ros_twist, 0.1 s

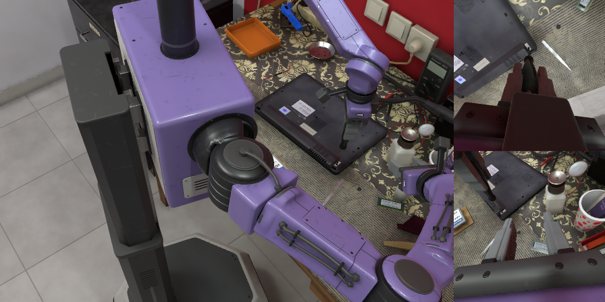R 511 -168 178, 20 79 -58, 97 -24 0, 42. L 453 -16 161, 0 -1 -100, -41 -91 1, 23. Base. Camera -107 -685 1096, 21 59 -78, 94 -34 -1

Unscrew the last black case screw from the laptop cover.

right_twist: {linear: {x: 0.000, y: 0.000, z: 0.000}, angular: {x: 0.00, y: 0.00, z: 0.00}}
right_gripper: {position: 0.042}
left_twist: {linear: {x: 0.001, y: 0.022, z: -0.010}, angular: {x: 0.01, y: 0.02, z: 2.19}}
left_gripper: {position: 0.000}
cmd_vel: {linear: {x: 0.000, y: 0.000}, angular: {z: 0.00}}
